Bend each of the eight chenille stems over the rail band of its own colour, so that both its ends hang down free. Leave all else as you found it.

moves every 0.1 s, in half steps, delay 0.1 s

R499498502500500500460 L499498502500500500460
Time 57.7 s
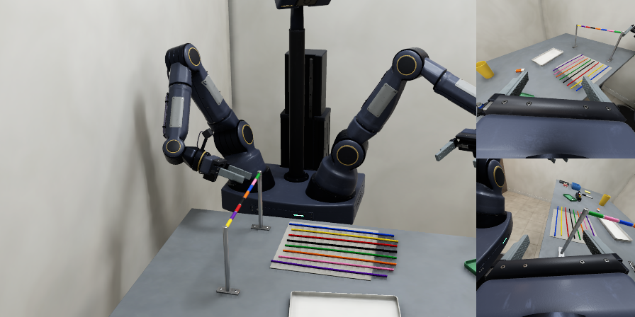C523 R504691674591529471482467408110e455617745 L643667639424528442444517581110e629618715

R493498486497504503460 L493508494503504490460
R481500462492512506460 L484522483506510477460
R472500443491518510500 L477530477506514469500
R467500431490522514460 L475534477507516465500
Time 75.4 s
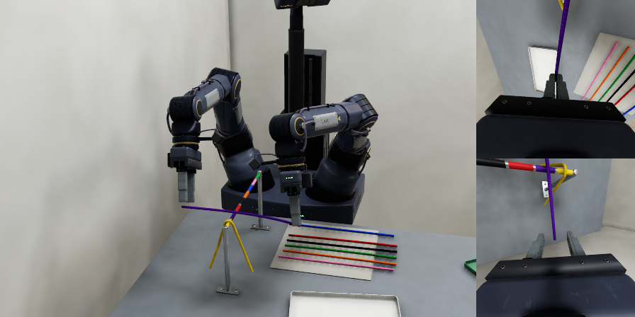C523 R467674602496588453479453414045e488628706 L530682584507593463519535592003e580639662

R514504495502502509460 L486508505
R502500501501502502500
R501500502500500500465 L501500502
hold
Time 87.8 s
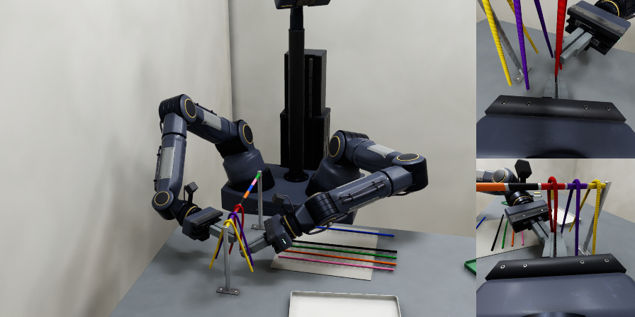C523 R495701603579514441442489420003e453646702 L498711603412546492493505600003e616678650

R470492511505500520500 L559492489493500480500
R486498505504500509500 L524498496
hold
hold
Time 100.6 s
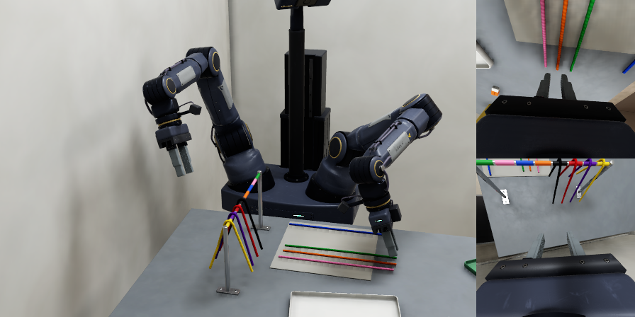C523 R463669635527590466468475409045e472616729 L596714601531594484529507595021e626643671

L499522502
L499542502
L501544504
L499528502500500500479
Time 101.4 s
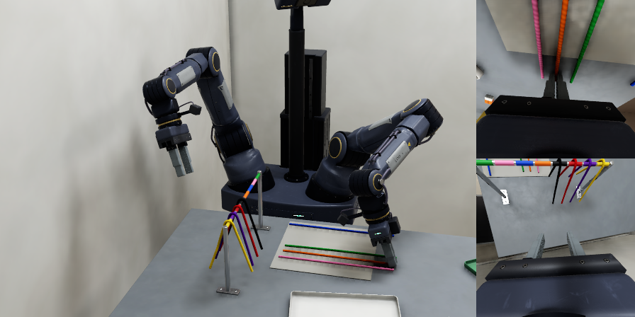C523 R463669635527590466468475409045e472616729 L596722601531594484529506595003e627646669

hold
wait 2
L493464502499500512500e511492513
L485428502498500524500e519480528
L474404503494498530500e517470536
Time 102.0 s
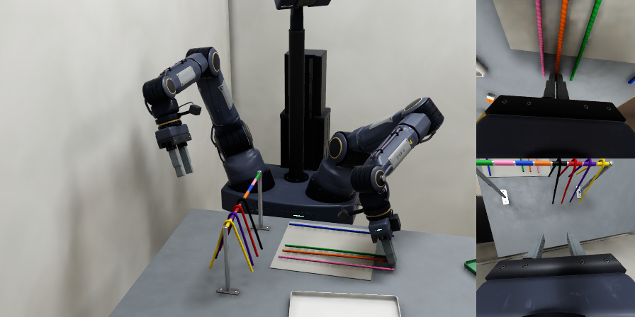C523 R463669635527590466468476409045e472616729 L595718601526595484529508595003e628645670

L464398505495496528500e506470533
R501500502499500502500 L453396506493496525500e497472526
R502500501 L442396507492496523500e490474520
R506500500501500504500 L430410513491496518500
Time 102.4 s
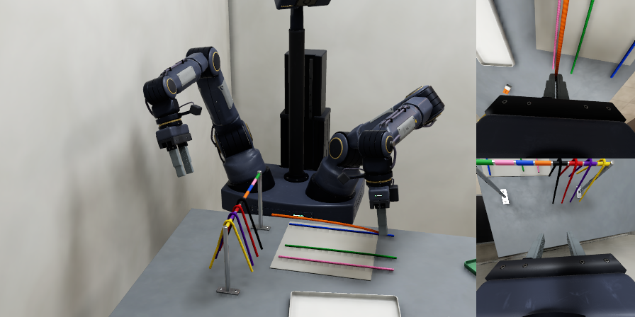C523 R463669635526590466468475409045e472616729 L587697602508598480524518595003e630639677

R509502498502500507500 L415426515491496512500
R516504496502500509500 L404444518492496508500
R518506494502500509500 L397458520491498502500e456490478
R522506495503500511500 L395472522490498497500e450496470
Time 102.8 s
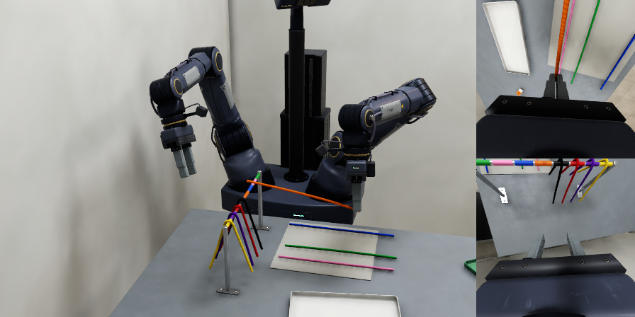C523 R466670634522592467469475408045e474616729 L570683605500597474519525595003e624633678

R524508494504500516500 L390482523491498495500e438500467
R529510491506500518500 L397496522493498496500e436502468
R537514487506498522500 L401504521493500494500e432506467
R541518486507500527500 L416516519493500494500e440508469
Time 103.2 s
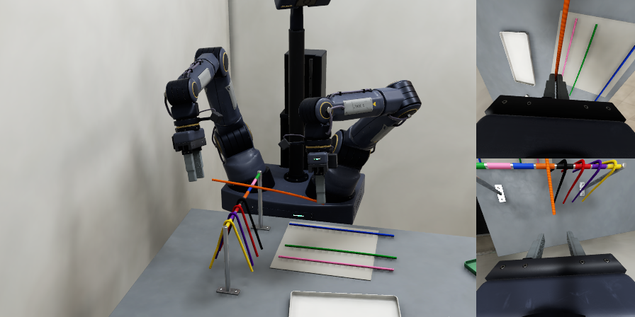C523 R471672632511595471472475407045e479616727 L547680610504595468519530593003e612633672

R543518485507500529460 L433524517493500494500e449510474
R532512490505500520460 L461518513
R515506498502500509460 L486510507499500498500
hold
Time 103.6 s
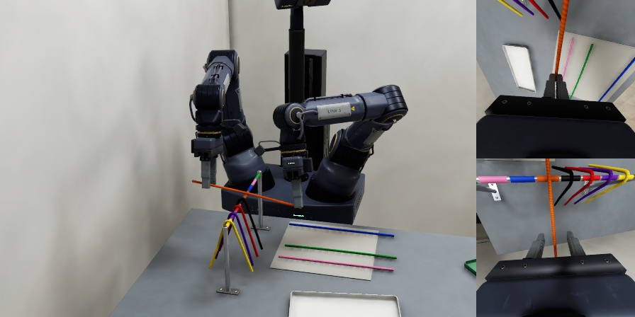C523 R478675629496597476476475406045e488617722 L536684612507593465520533592003e602634668

R501498502 L499500502
R499498502500500500470
hold
hold
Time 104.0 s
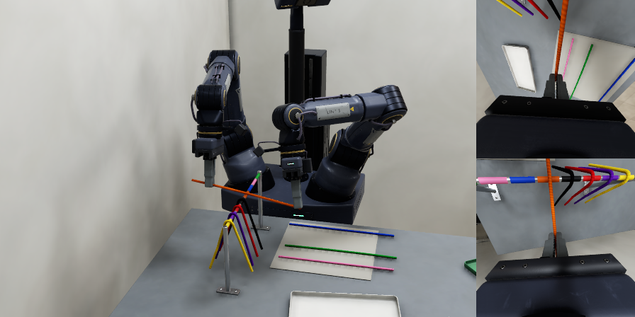C523 R479675629495597475476475406004e489617722 L536685613508593465520533592003e601634667

hold
hold
hold
R499516502496500484500 L495518503505500514500
R499532502491500471500 L490536506507500527500
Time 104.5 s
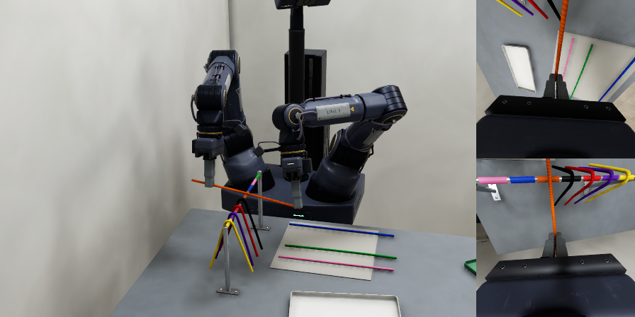C523 R479675629495597475476475406003e489617722 L536685613508593465520533592003e601634667

R501540502489500462500 L486546507510500534500
R506538502489500462500 L481542507509500536500
R508538500488500460500 L477542508509500536500e544532489
R513538499488500460500 L475540510509500536500
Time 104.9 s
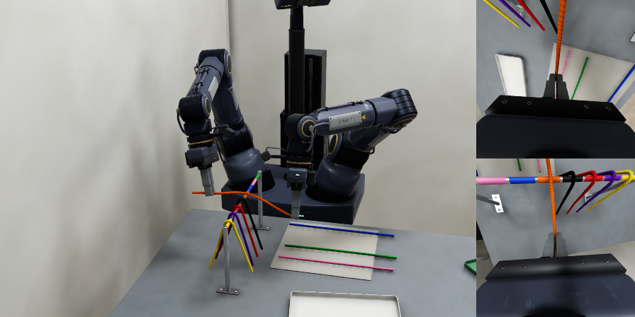C523 R479683629518593469470475408003e480617724 L533693613488595471514530594003e610638667

R515536498487500461500 L473538509509500536500
R518534496489500462500 L470534511509500536500
R520530495489500462500 L468532510510500534500
R524530496489500462500 L466528512510500534500e532550482
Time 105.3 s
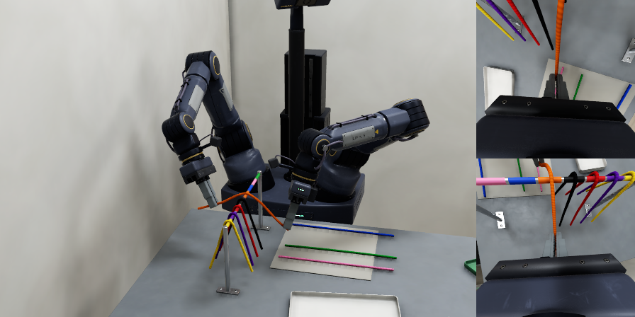C523 R482691628542582462464477410003e471619724 L527701615465591477506526596003e618644665

R526526495487500461500 L466526512509500536500e530554481
R528522495488500460500 L463524513509500536500e527554482
R529520493489500462500 L461520513510500534500e521554483
R531518494489500462500 L460516512510500534500e519558482
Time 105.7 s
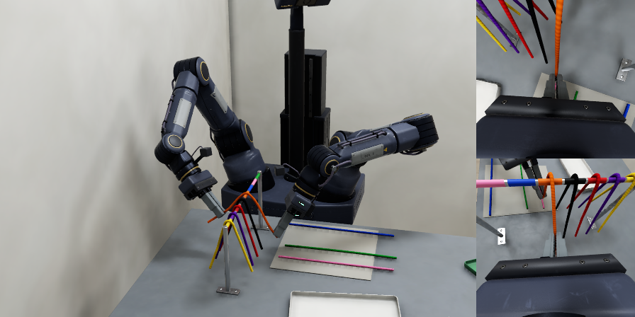C523 R487696626563564456457480412003e462623722 L520707617443581484500520598003e624654661

R533514494487500461500e466536472 L459514514509502536500e517564482
R533512494487500461500 L459510514510500534500e515570481
R535510493489500462500 L459508514510500534500e511572482
R533504492489500462500 L459504514510500534500
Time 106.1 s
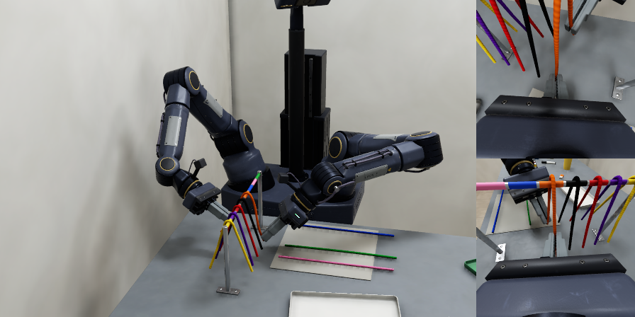C523 R494700624577541451453486413003e455630717 L512711620425566489497512599003e627667658

R535500493488500460500 L457500513509500536500
R529500493491500464500 L466498510508500531500
R499498502498500493500 L515494498500500506500
R470494511504500518518 L562492485493500481518e529470522
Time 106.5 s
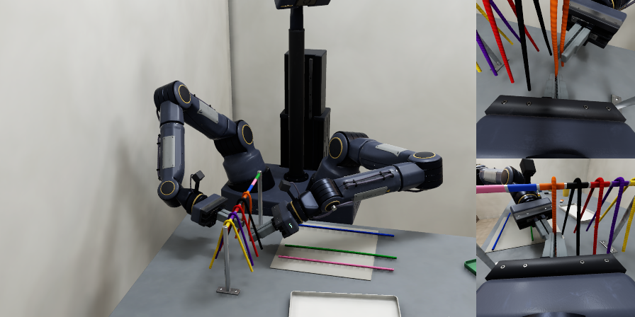C523 R501701622585516449450493414003e448640711 L503711622412547493495504600003e628681655

R470492513505500522500 L559492489493500480500e520468518
R486498507 L524498496
hold
L500500500501500498500
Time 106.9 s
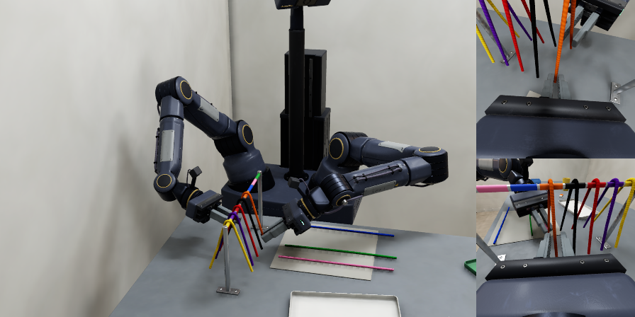C523 R496700624583525450451489414021e450636714 L513710620417554492495508600016e632677658

L499498502
hold
hold
hold
